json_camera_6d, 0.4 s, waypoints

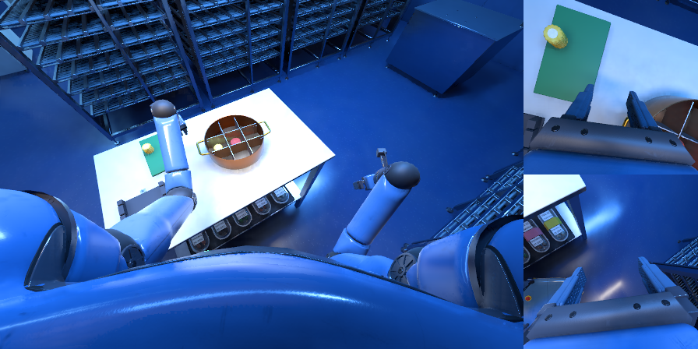R 423 31 684, 22 13 97, 95 -26 -18, 94. L -393 -185 819, -25 15 96, 79 -54 29, 60. Base. Camera 755, 0 -49 -87
{"right": {"position": [0.423, 0.031, 0.684], "rotation": [-0.226, -0.957, 0.179, 0.948, -0.259, -0.184], "gripper": 0.094}, "left": {"position": [-0.393, -0.185, 0.819], "rotation": [-0.561, -0.828, -0.014, 0.790, -0.540, 0.292], "gripper": 0.060}, "base": [0.000, 0.000, 0.000]}

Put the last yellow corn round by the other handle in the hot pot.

{"right": {"position": [0.423, 0.031, 0.684], "rotation": [-0.226, -0.957, 0.180, 0.948, -0.259, -0.184], "gripper": 0.094}, "left": {"position": [-0.513, -0.185, 0.820], "rotation": [-0.670, -0.739, -0.066, 0.675, -0.644, 0.359], "gripper": 0.065}, "base": [0.000, 0.000, 0.001]}
